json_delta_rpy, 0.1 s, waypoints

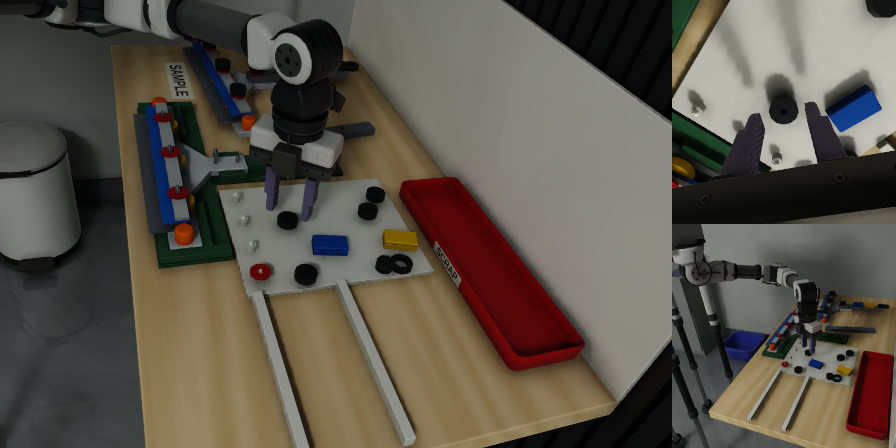R 703 1 37, 0 -1 -100, 82 -57 1, 41. Base. Camera 512 -601 536, 31 71 -64, 95 -29 15

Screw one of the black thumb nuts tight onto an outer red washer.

{"arm": {"position": {"x": 0.0, "y": 0.0, "z": -20.0}, "rotation": {"roll": -0.1, "pitch": -0.1, "yaw": 0.0}}, "base": {"forward": -0.1, "left": 0.1, "turn_left": 0.0}}
